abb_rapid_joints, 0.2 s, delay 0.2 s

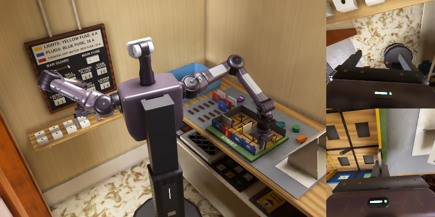R joints 120 72 93 100 57 4 -9, -97 -585 74, -1 0 -100, -96 -29 1, 5. L joints -46 129 21 108 -53 16 136, 443 350 151, 0 0 -100, 0 -100 0, 110. Torso joints 751. Base. Camera -1098 226 1189, 80 -20 -56, -30 -95 -8
T_ROB_R: MoveAbsJ [120.2,71.6,92.6,99.6,57.3,4.1,-8.8], vmax, fine, tool0;
T_ROB_R: g_MoveTo 5.3;
T_ROB_L: MoveAbsJ [-45.7,128.8,21.2,108.1,-52.7,15.7,135.9], vmax, fine, tool0;
T_ROB_L: g_MoveTo 110.0;
Set_torso [751.0];
Set_base [0.0,0.0,0.0];

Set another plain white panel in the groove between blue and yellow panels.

T_ROB_R: MoveAbsJ [120.4,72.2,93.3,99.0,56.4,4.2,-8.7], vmax, fine, tool0;
T_ROB_R: g_MoveTo 0.0;
T_ROB_L: MoveAbsJ [-45.6,128.8,21.2,108.2,-52.8,15.6,136.0], vmax, fine, tool0;
